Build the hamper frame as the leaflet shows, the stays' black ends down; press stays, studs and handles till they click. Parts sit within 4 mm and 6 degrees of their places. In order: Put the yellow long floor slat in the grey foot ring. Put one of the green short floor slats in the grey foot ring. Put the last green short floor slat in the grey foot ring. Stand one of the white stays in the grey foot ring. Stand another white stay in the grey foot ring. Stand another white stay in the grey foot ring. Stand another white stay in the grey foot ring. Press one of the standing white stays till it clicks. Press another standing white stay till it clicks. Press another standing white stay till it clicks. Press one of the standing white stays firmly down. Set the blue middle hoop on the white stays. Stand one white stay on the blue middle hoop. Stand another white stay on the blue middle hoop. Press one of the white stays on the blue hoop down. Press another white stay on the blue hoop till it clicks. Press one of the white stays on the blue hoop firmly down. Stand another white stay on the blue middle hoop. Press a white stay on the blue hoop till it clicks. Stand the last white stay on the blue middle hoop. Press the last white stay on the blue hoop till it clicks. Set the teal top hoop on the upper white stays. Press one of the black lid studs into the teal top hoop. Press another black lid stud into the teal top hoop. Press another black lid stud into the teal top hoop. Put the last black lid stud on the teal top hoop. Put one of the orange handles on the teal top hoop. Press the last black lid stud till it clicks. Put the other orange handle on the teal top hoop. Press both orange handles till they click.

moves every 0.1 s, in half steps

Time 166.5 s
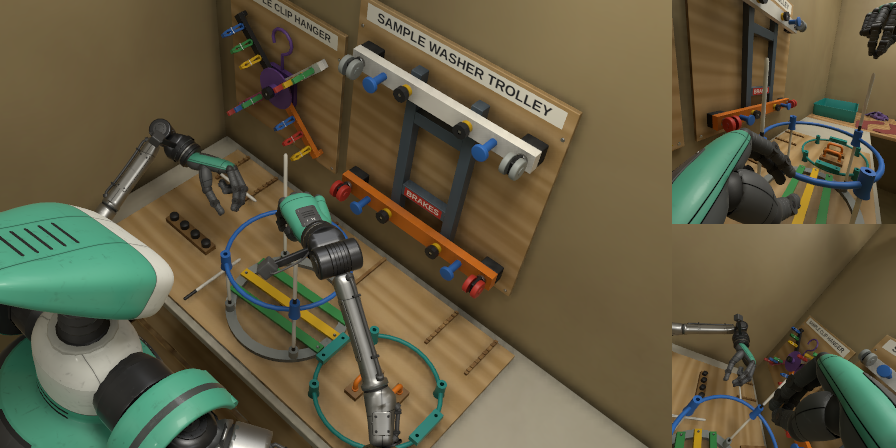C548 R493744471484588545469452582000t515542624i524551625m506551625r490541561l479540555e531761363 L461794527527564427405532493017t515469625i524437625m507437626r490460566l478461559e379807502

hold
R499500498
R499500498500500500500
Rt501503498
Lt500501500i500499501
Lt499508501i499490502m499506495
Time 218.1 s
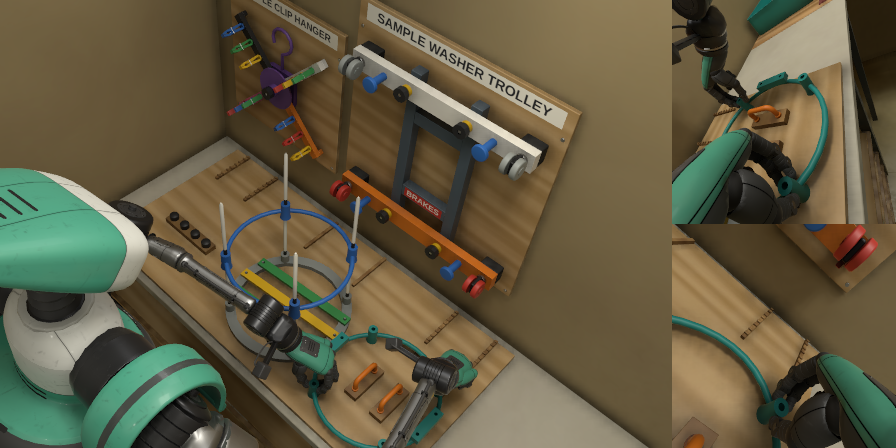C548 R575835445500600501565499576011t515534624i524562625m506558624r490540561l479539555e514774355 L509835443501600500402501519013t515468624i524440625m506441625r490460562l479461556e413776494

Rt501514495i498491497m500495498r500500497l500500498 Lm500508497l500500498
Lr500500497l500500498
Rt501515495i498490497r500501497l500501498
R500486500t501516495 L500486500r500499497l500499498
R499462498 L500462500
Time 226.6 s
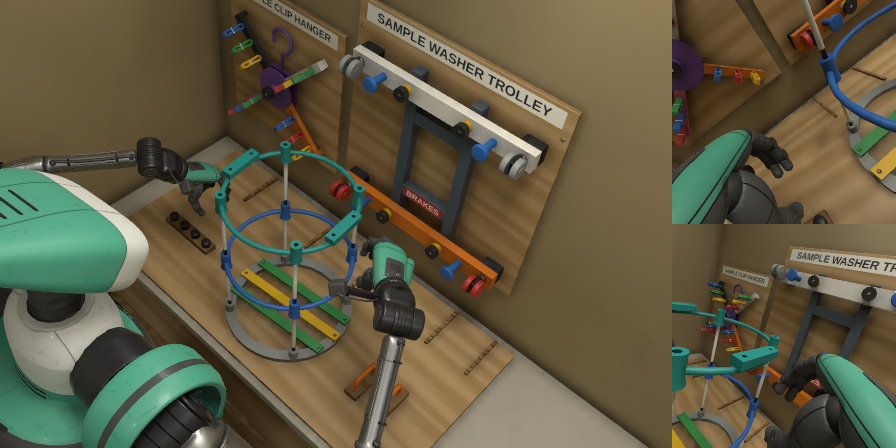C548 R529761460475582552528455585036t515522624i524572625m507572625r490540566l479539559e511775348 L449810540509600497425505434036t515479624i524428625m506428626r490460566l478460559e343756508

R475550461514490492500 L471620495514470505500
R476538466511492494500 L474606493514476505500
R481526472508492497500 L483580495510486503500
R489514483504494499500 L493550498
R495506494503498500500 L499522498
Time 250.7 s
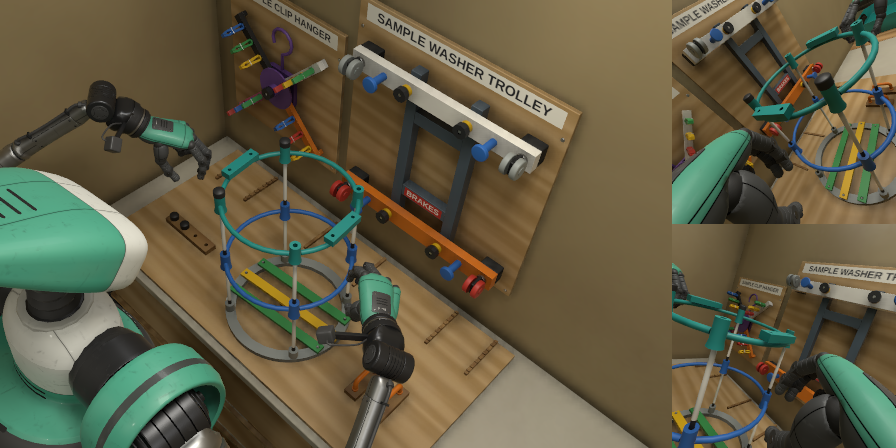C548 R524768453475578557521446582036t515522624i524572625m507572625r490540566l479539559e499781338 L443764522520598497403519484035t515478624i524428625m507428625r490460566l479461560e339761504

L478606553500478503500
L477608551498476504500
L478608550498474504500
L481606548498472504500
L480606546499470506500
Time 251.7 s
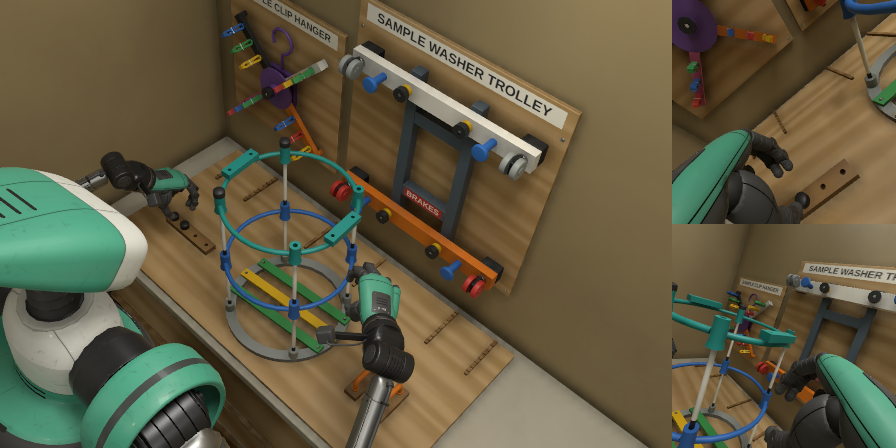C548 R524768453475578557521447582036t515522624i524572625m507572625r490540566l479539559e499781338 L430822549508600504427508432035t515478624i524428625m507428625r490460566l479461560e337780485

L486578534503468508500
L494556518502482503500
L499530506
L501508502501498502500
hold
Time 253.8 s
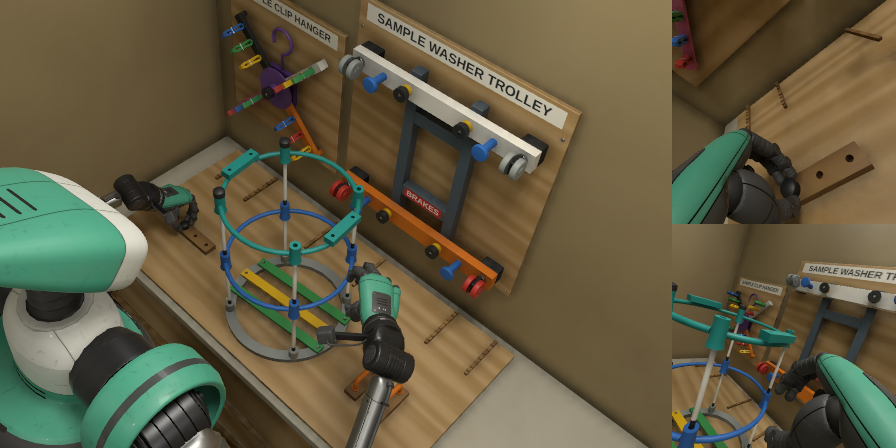C548 R524769453475578557521447582036t515522624i524572625m507572625r490540566l479539559e499781338 L431838554505600506436508424016t515470625i524439625m507439626r490460566l479461559e344788482

Lt502480493i498507497m499509495r500500497l501500497
Lt502479493i499509497m499510496r500500497l501500497
Li498510497m500511496r500500497l501500497
Lr500500497
Lt501480493r500500497l500500498
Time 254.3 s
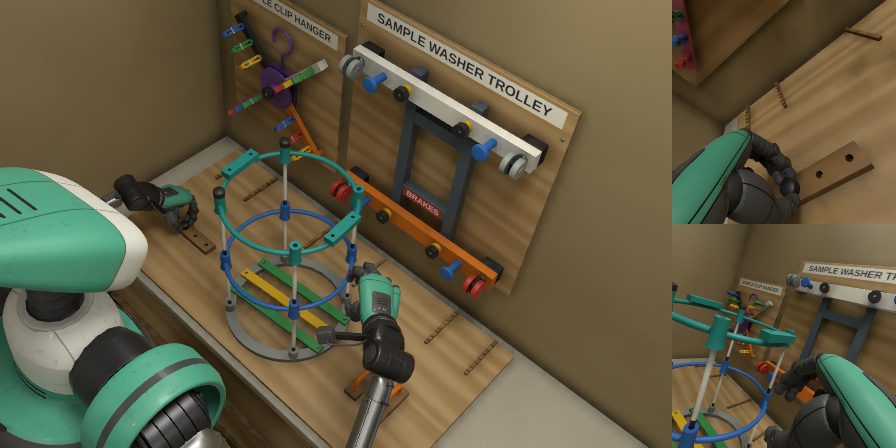C548 R524769453475578557521447582036t515522624i524572625m507572625r490540566l479539559e499781338 L431838554505600506436508424014t515468624i524440625m507439626r490460561l479461555e344788482

Lr500500497l500500498
L500496500
L500480500i499509497m499511495r500499497l500499498
L502460499
L512446496500502497500
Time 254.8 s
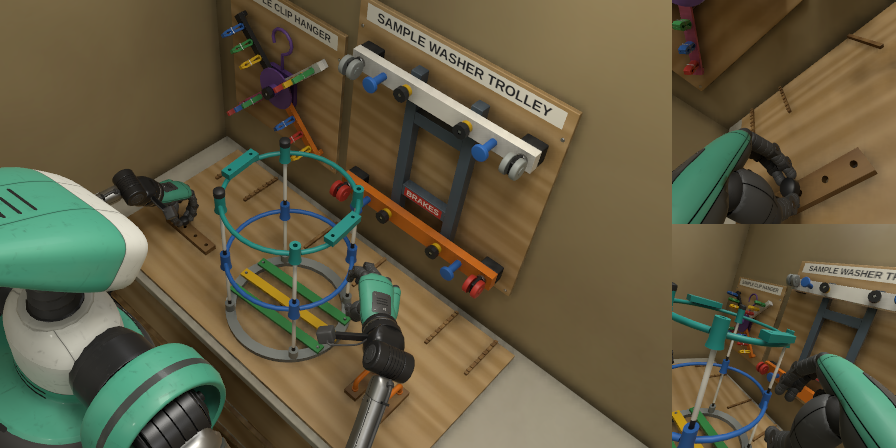C548 R524769453475578557521447582036t515522624i524572625m507572625r490540566l479539559e499781338 L431832554506600506436508424014t515468624i524440625m507439626r490459557l479460552e343787483

L525436490500506497500r500499499l500499499
L542420485500510497500
L557406478502514496500
L561398477503518495500r499499499l500499499
L558398477502518496500
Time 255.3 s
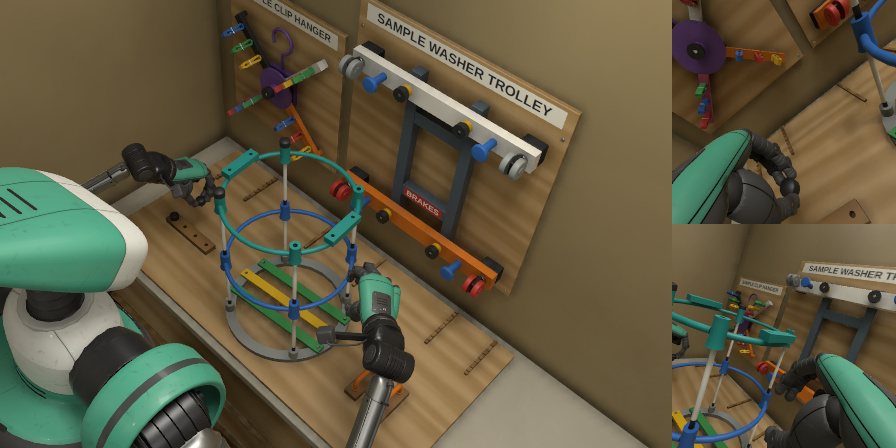C548 R524769453475578557521447582036t515522624i524572625m507572625r490540566l479539559e499781338 L444808549510599507427513432014t515468624i524440625m507439626r490458556l478458551e347784490

L552394479502518496500
L551392480502520496500
L546392481502520496500
L546392481502520496500e556478542
L545390480502522496500e563474542
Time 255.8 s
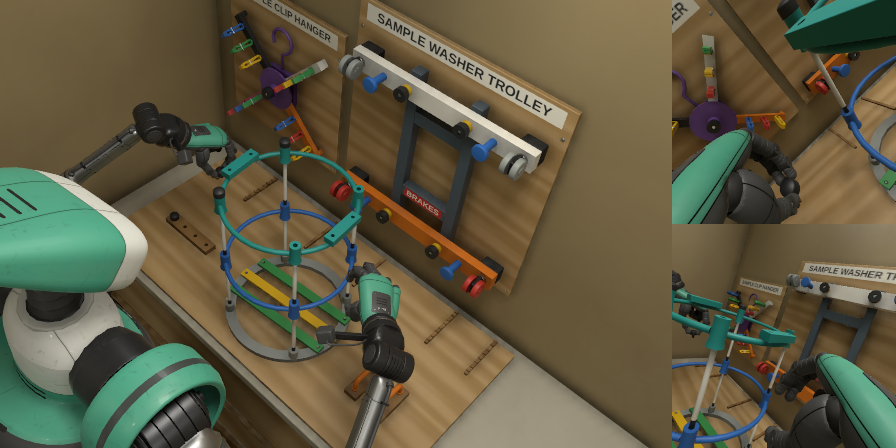C548 R524769453475578557521447582036t515522624i524572625m507572625r490540566l479539559e499781338 L457782544514599508418516445014t515468624i524440625m507439626r490458556l478458551e359778502

L545390480503522498500e566466542
L546392477502522499500
L547394473502524499500
L552396469502524499500
L557400466503524500500
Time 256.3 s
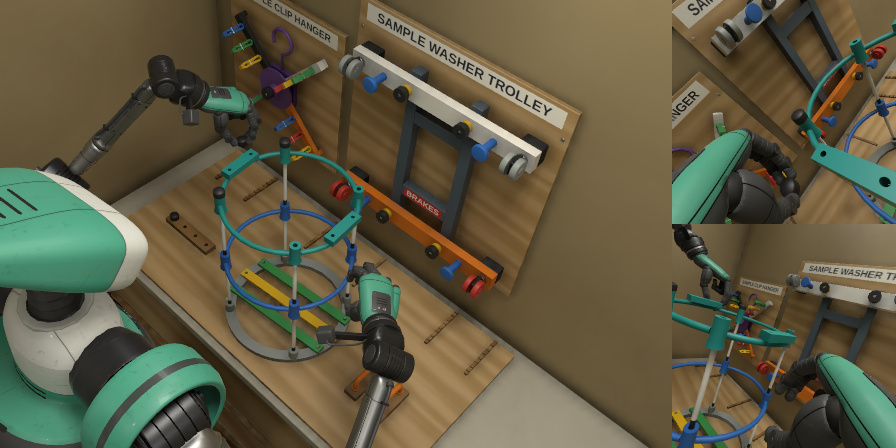C548 R524769453475578557521447582036t515522624i524572625m507572625r490540566l479539559e500781338 L471750536516598506407518467014t515468624i524440625m507439626r490458556l478458551e379766512

L565410459501524502500
L575420454501524502500
L585434446501522502500
L591450441500520503500
L597468439498520504500
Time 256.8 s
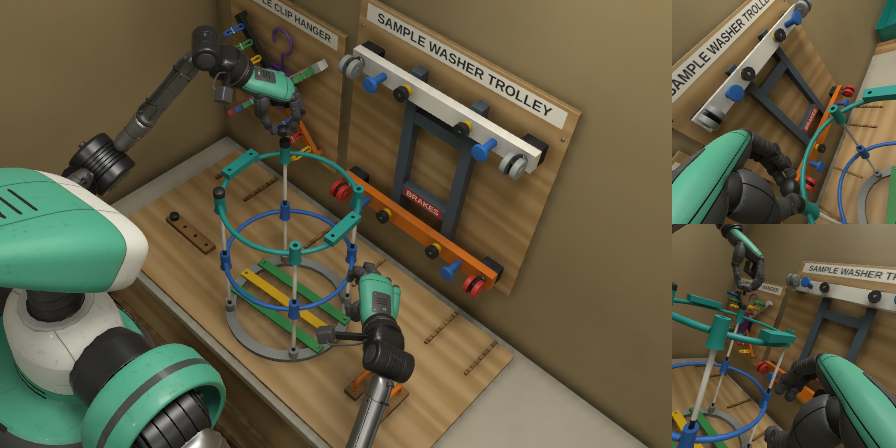C548 R524769453475578557521447582036t515522624i524572625m507572625r490540566l479539559e500781338 L494732522514599504402514488014t515468624i524440625m507439626r490458556l478458551e404750513

L600482437500518503500
L602496435500514503500
L603506434500512503500e556450471
L601518438498512504500e546448471
L590528447497508502500e552466462
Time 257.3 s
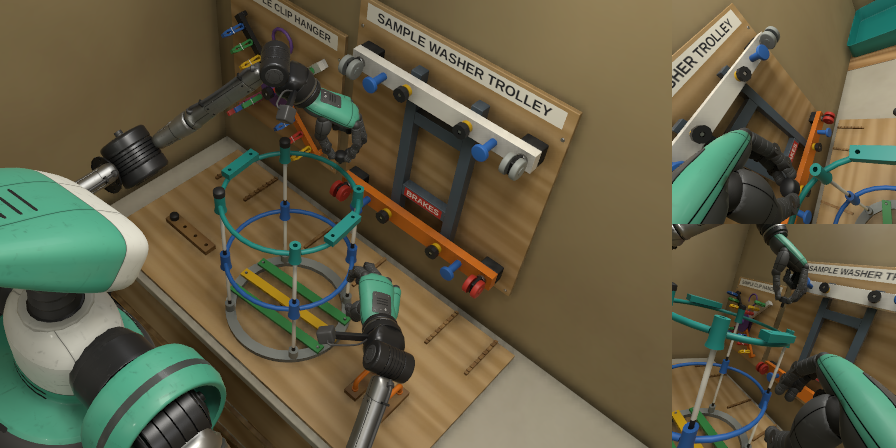C548 R524769453475578557521447582036t515522624i524572625m507572625r490540566l479539559e500781338 L521733504508600502400508501014t515468624i524440625m507439626r490458556l478458551e423736505

L564540462498506501500e538496468
L537542479e516512485
L513528495
hold
L498500501
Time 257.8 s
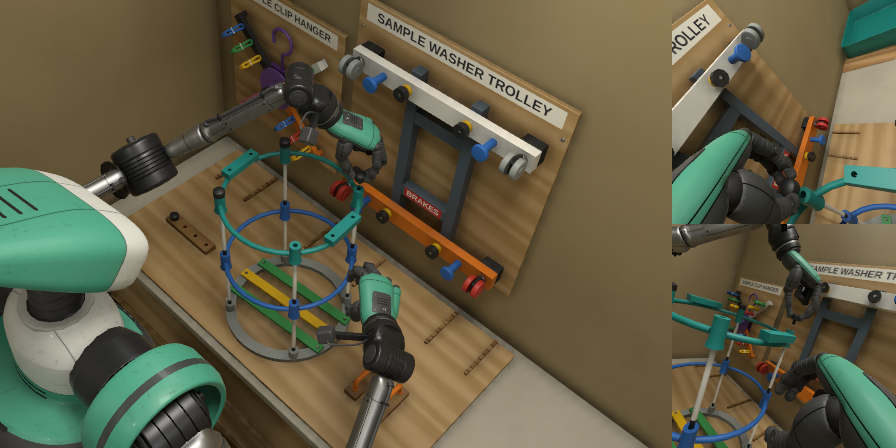C548 R524769453475578557521447582036t515522624i524572625m507572625r490540566l479539559e500781338 L528739500508600501400508503014t515468624i524440625m507439626r490458556l478458551e428737500

hold
hold
hold
L498510501
L498518501498500501500
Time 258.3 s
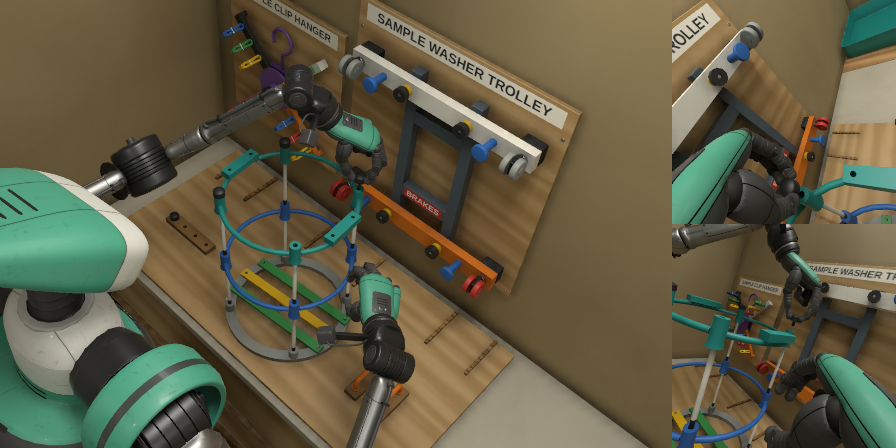C548 R524769453475578557521447582036t515522624i524572625m507572625r490540566l479539559e500781338 L528741500508600501400508503014t515468624i524440625m507439626r490458556l478458551e427737500

L500520503
L500518500
L500516500
L500514500
L500508500
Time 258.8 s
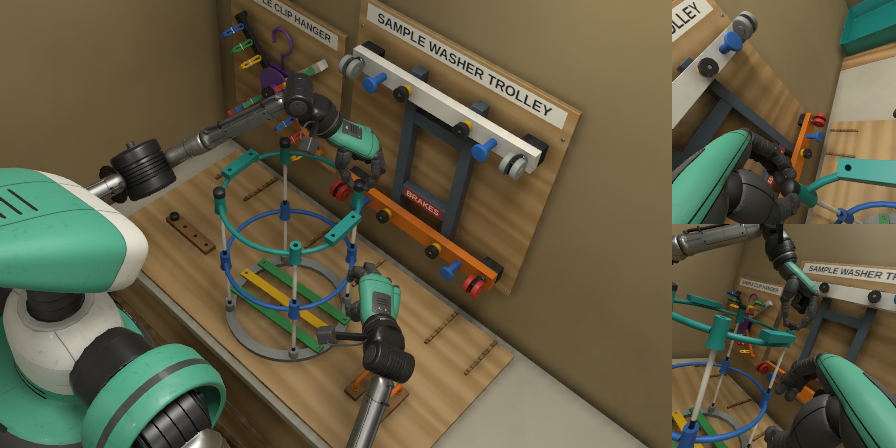C548 R524769453475578557521447582036t515522624i524572625m507572625r490540566l479539559e500781338 L528745500508600501400508503014t515468624i524440625m507439626r490458556l478458551e427740500

hold
hold
Lt500490497i499504499m499506498
Lt500499500i500501500m500501500
Lt500501500i500499500m500499500
Lt500501500i500498500m500498500
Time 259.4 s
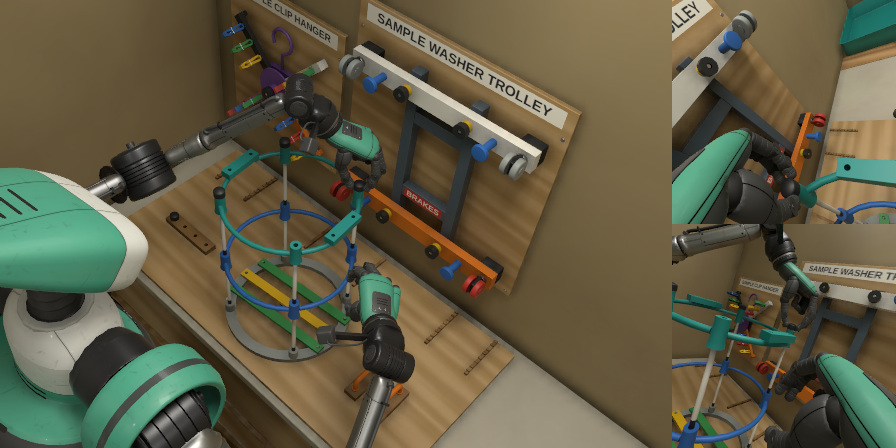C548 R524769453475578557521447582036t515522624i524572625m507572625r490540566l479539559e500781338 L528745500508600501400508503017t515471624i524439626m507438626r490458556l478458551e427741500

Lt500501500i500498500m500498500
Lt500502500i500497500m500497500
Lt500506500i500493500m500494500r500500503l500502503
Lm500495499r500501503l500501503
Lt500503500r500502507l501502506
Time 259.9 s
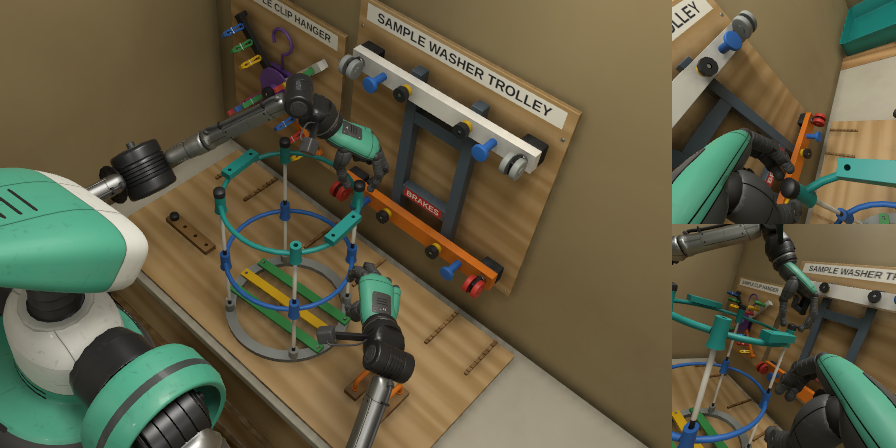C548 R524769453475578557521447582036t515522624i524572625m507572625r490540566l479539559e500781338 L528745500508600501400508503030t515476624i524432626m506431625r490459559l478459553e427741500

Ll501500504
Li499500500l500500503
Lr500500502l500500502
L494492499r500500502
L487480500r500500502
L480480500r500500502l501500501
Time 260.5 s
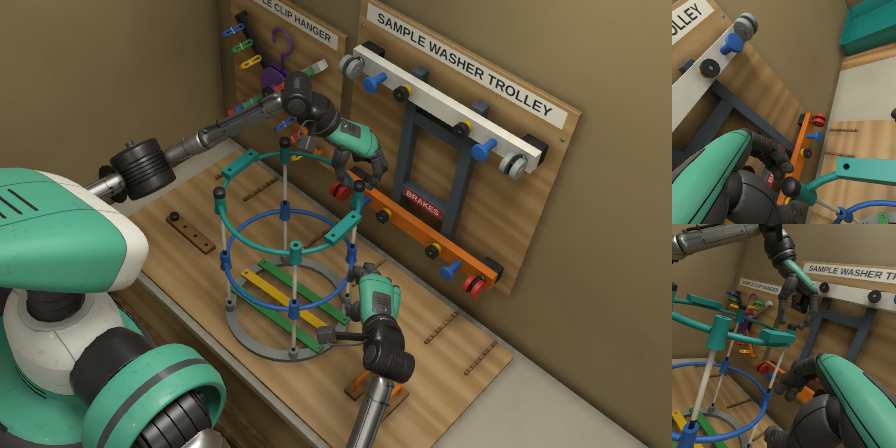C548 R524769453475578557521447582036t515522624i524572625m507572625r490540566l479539559e500781338 L527744500508600501400508503030t515476624i523431626m506431625r490460565l478460558e426740501

L473496501
L476512501l501501501
L488518501
L497528502
L498536501m500505500
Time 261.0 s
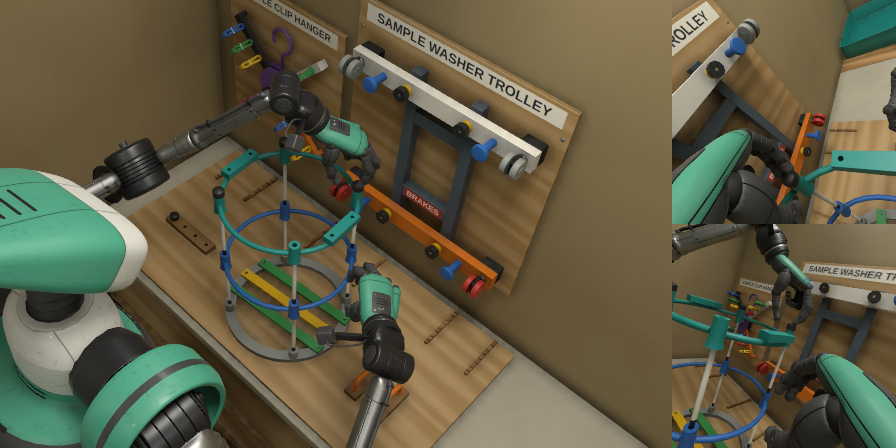C548 R524768452475578558521446582036t515522624i524572625m507572625r490540566l479539559e499781338 L523743500510599501401510503032t515476624i523431625m506427625r490460566l479461559e423743503

L498538501
L498538504m500506501
Li501500500m500507501
Lm500508501
Lm500509501
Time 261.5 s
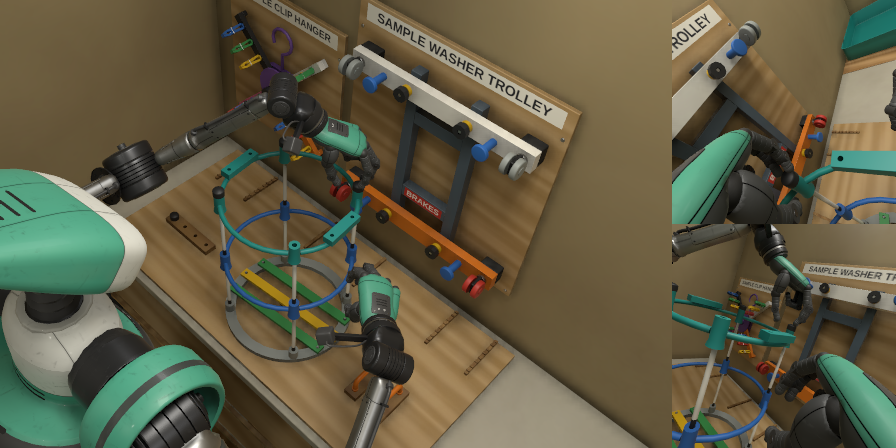C548 R524768452475578558521446582036t515522624i524572625m507572625r490540566l479539559e499781338 L523744500512599501401512503032t515476624i524431625m506427624r490460566l479461559e422744504

L498516504499500508500t500502500i500497500m500506501
L495480504500500503500
L475458517501500494500m500506501
L443450537503502490500m500501500
L412466553504502489500m500497500
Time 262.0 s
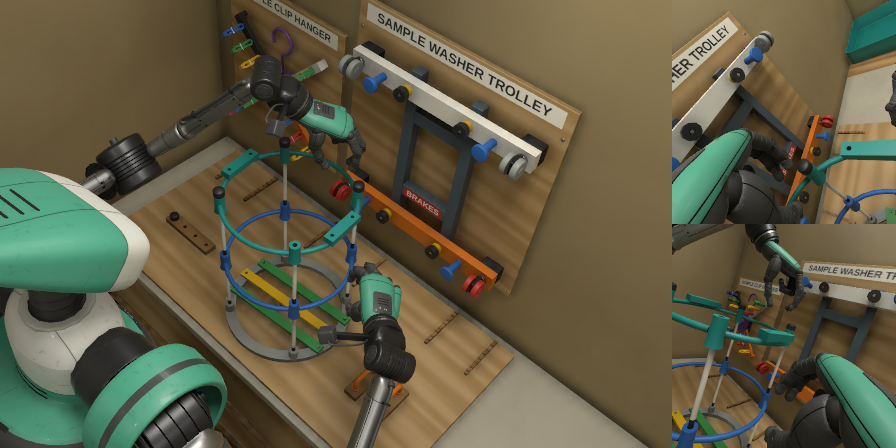C548 R524769453475578557521447582036t515522624i524572625m507572625r490540566l479539559e500781338 L515736506517599502402517504033t515478624i524428625m506432626r490460566l479461559e418744507

L397482563503502488500i500501500m500496499
L392496570502500486500
L393506571502498486500
L393518568500494487500
L395528564499492488500
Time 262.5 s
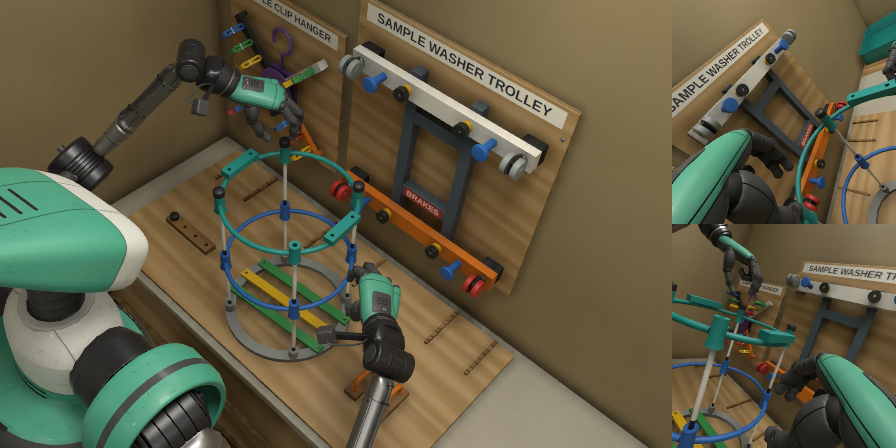C548 R524769453475578557521447582036t515522624i524572625m507572625r490540566l479539559e499781338 L487737524530595504405530501034t515478624i524429625m506428625r490460566l479461559e392755515

L397538563497488490500
L400548561495484491500e382536489
L405560557492480493500
L411570552492476496500
L417578547492472499500
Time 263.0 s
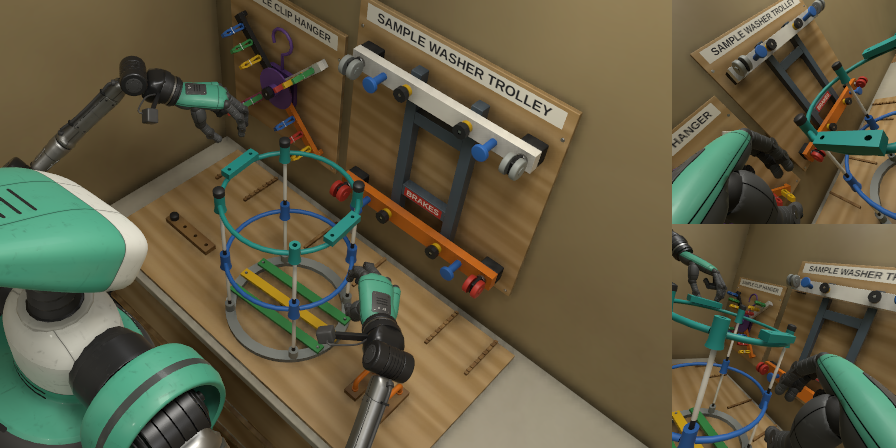C548 R524768453475578557521447582036t515522624i524572625m507572625r490540566l479539559e499781338 L461753540537593505409537482034t515478624i524429625m506428625r490460566l479461559e361766511

L425586544491468502500
L431594539490464503500
L436600535489460506500e441532447
L441604531489456509500
L447610529489452509500
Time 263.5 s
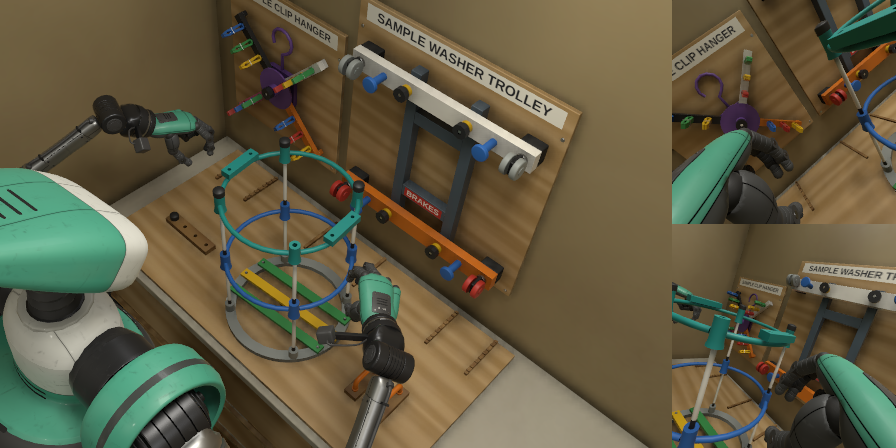C548 R524769453475578557521447582036t515522624i524572625m507572625r490540566l479539559e500782338 L442779550531595509421530446034t515478624i524429625m506428625r490460566l479461559e341773497

L450612527489450511500
L451614525488446514500
L456616525488444514500
L459618522490444516500
L462618522491442517500
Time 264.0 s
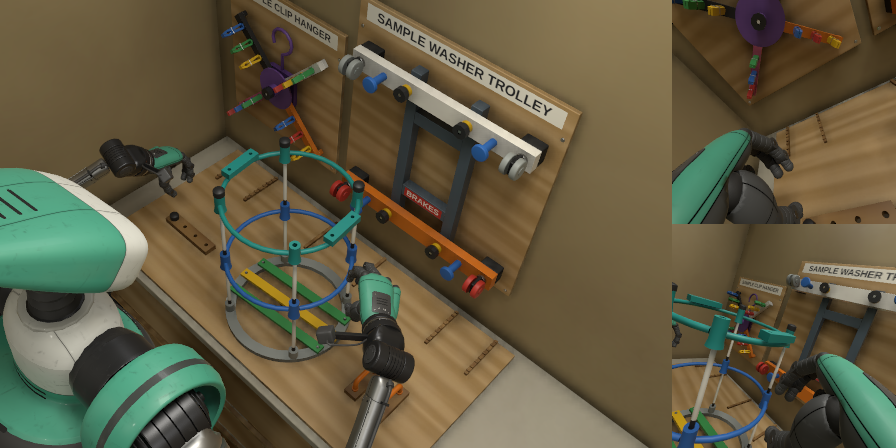C548 R524768453475578557521447582036t515522624i524572625m507572625r490540566l479539559e500781338 L429810557514598510455515412034t515478624i524429625m506428625r490460566l479461559e340783486

L463618521491442517500
L471606518494454515500
L484582512497470510500
L495552507499484506500
L500522500
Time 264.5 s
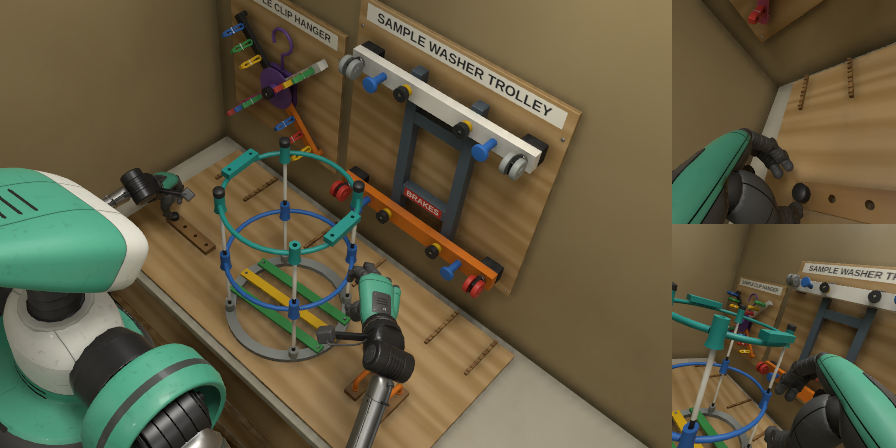C548 R524769453475578557521447582036t515522624i524572625m507572625r490540566l479539559e500781338 L423832561503600508482509402034t515478624i524429625m506428625r490460566l479461559e349791481

hold
L502500499
L500500500
L500506500
L501518502
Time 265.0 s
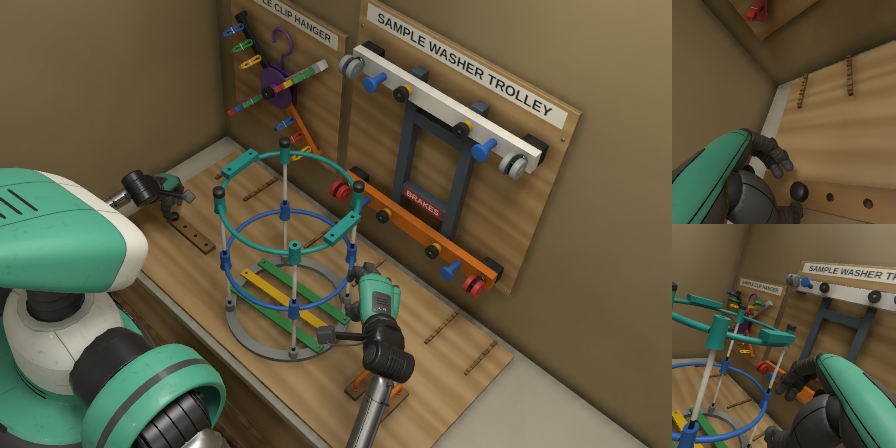C548 R524769453475578557521447582036t515522624i524572625m507572625r490540566l479539559e500781338 L424833561503600508482509402034t515478624i524429625m506428625r490460566l479461559e349792481

L501526502498500501500
L501526502
L500520500
L500510500
hold
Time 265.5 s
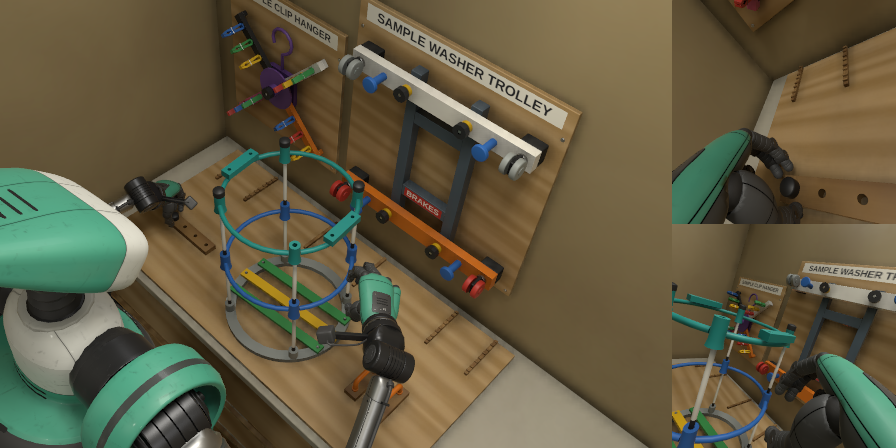C548 R524769453475578557521447582036t515522624i524572625m507572625r490540566l479539559e500781338 L424838561502600508482508402034t515478624i524429625m506428625r490460566l479461559e350793480

hold
Lt500497500i500503500m500502500
Lt500491500i500509500m500508500
Lt500488500i500512500m500511500
Lt500492500i500508500
Lt501495498i499502499m500501499r500500499
Lt502488496i498503498m500502498r500500497l500500498
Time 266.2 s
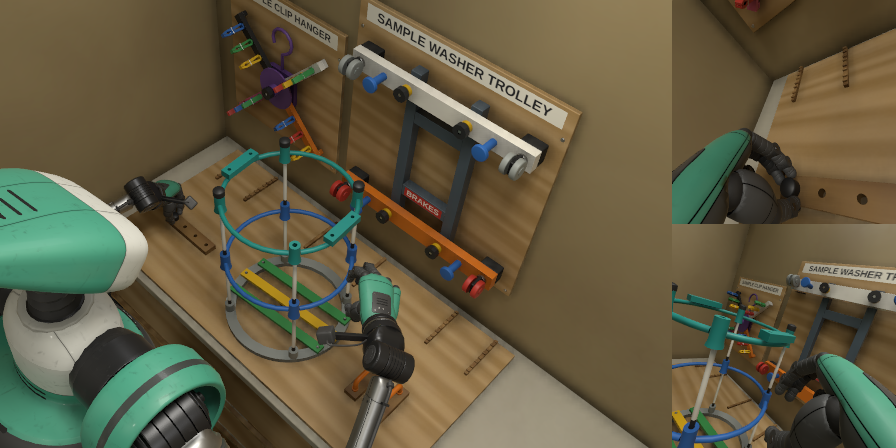C548 R524768453475578557521447582036t515522624i524572625m507572625r490540566l479539559e500781338 L424838561502600508482508402018t514471625i524439626m506437625r490460566l479461559e350793480

Lt502480493i498507497m500506497
Lt503479493m500506497r500500497l501500497
Lt503478493i499509497m499508497r500500497
Ll501499497
Lr500500497
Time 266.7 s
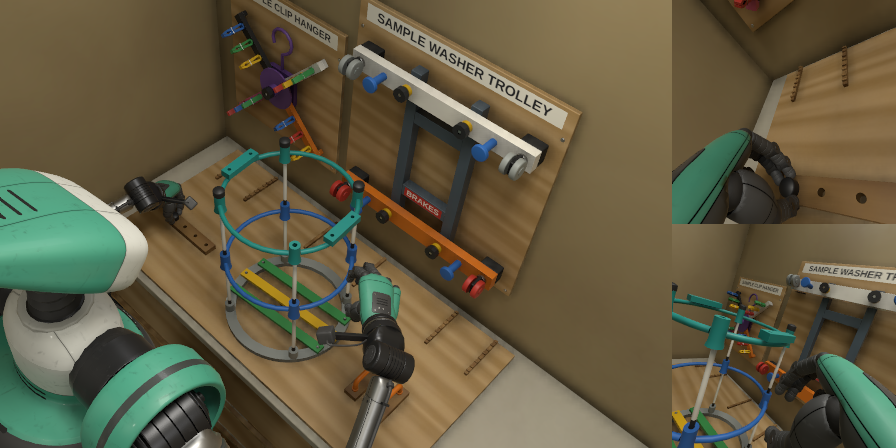C548 R524768453475578557521447582036t515522624i524572625m507572625r490540566l479539559e500781338 L424838560502600507482508402016t514470624i524440624m506439624r490460562l479461556e350793480

Ll500500498
Lr500499497l500500498
R500500500t500502500i500497500m500498500 L500496503
R502508499499496498500t500504500i500495500m500496500 L500480503
R505518496500492497500t500504500i500495500 L500458500500502500500r500499498l500499498
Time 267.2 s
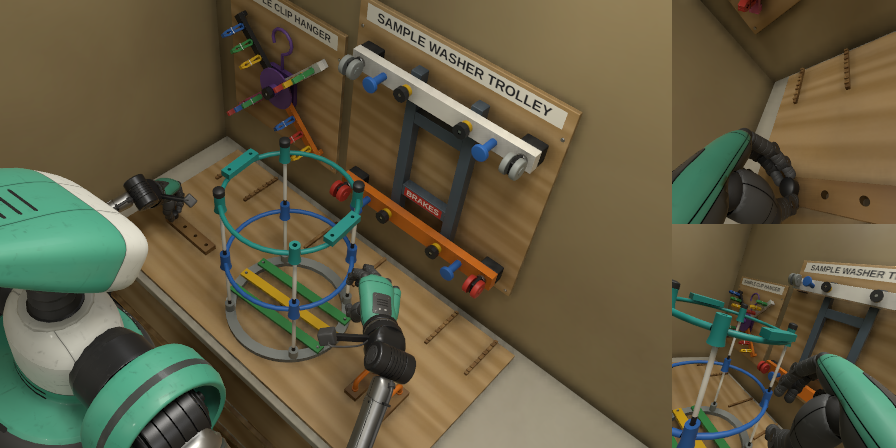C548 R524770452474578557519447582030t515524624i524569625m507570625r490540566l479539559e500781338 L424835561502600508482508402014t514468624i524440625m505439624r490459558l479460553e350792480

R506528495499488496500t500504500m500496500 L506440488498508497500t503482494i499508498m500506498
R508536494496484495500t500504500i499498500m500499500 L514428476495514494500t502485495i499508498
R508544494496480495500t499500500i500499500m500499500 L520414461491522492500t502486496i499508498m501505498r500499499l500499499
R508550494498478494500t500504499i500497499m500498499 L526400452489530489500t502484495i498509497m501507497
R509554495498478494500t501511497i499494498m499494498r500500498l500500498 L529394447489536486500t502482494i498510497m500508497r499498499
